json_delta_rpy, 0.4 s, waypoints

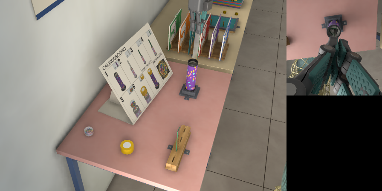R 602 -411 343, 0 1 -100, -47 -88 -1, 2. Camera 460 725 964, 24 -71 -66, -95 -31 -1

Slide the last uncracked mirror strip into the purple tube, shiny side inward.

{"arm": {"position": {"x": 1.8, "y": -11.9, "z": -14.7}, "rotation": {"roll": -0.4, "pitch": 0.0, "yaw": -4.9}, "grip": 0.00}}
